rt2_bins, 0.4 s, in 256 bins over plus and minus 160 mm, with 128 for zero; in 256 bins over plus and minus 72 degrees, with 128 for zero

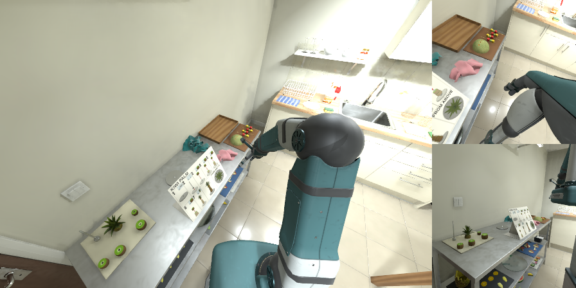R 557 67 363, -6 45 -89, 76 -55 -33, 96, tips 15 -12 123, 21 106 124, 4 106 125. Base. Camera 22 181 1011, 71 8 -70, 11 -99 0

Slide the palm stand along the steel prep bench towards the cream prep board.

0 128 129 128 128 128 128 0 128 128 128 128 128 128 128 128 128 199 136 151
